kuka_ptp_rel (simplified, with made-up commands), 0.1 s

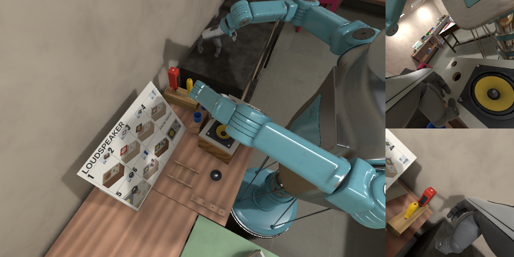R joints 70 61 -63 105 54 -72 49, 541 -326 1087, 2 2 -100, 99 -10 1, 57, tips 15 11 124, 21 82 125, 4 83 125. L joints 93 -18 -140 43 -6 59 77, 420 -116 947, -1 0 -100, 64 77 0, 5, tips 17 -33 107, 18 -61 108, 6 -44 74. Torso joints 399. Base. Camera 378 436 1734, 15 -48 -87, -95 -30 0

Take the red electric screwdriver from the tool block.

R: PTP_REL {A1 0.00, A2 -0.09, A3 -0.01, A4 0.00, A5 -0.01, A6 0.09, A7 -0.44}
L: GRIP(4.4)
